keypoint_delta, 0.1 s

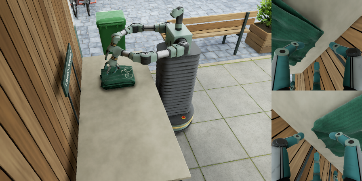R -326 1115 1825, -41 91 -11, 51 13 -85, 79, tips 0 -47 146, 41 24 146, -41 23 146. L -299 1115 1580, -43 90 -3, -20 -13 -97, 78, tips 0 47 147, 41 -23 147, -41 -23 147. Base. Camera 2117, -2 65 76, 100 4 0

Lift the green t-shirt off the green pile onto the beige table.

R494517496512504508472490500t500501500i499500500m501500500 L491518503514504494473490491t500500500i499501500m501500500 B500500500
